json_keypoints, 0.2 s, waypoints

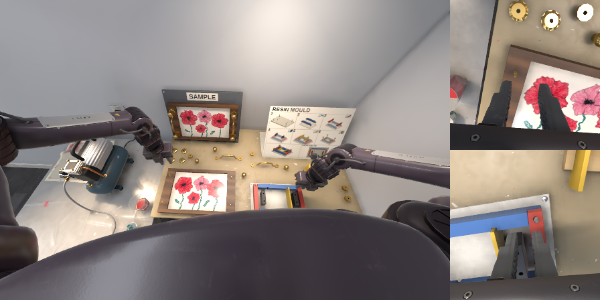R 297 -394 91, 0 0 -100, -24 -97 0, 16. L 481 230 144, 0 0 -100, 0 -100 0, 30. Base. Camera 122 -9 791, 51 -7 -86, -13 -99 0
{"right": {"points": [296.3, -394.3, 211.1, 301.0, -376.6, 91.1, 292.4, -411.4, 91.0]}, "left": {"points": [481.8, 229.7, 264.3, 481.3, 205.2, 144.2, 481.3, 255.0, 144.4]}, "base": [0.0, 0.0, 0.000]}

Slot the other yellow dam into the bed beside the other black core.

{"right": {"points": [330.5, -436.8, 211.2, 335.6, -419.2, 91.3, 324.9, -453.4, 91.1]}, "left": {"points": [482.6, 228.9, 264.0, 482.0, 204.4, 143.9, 482.0, 254.3, 144.1]}, "base": [-0.2, -0.2, 0.000]}
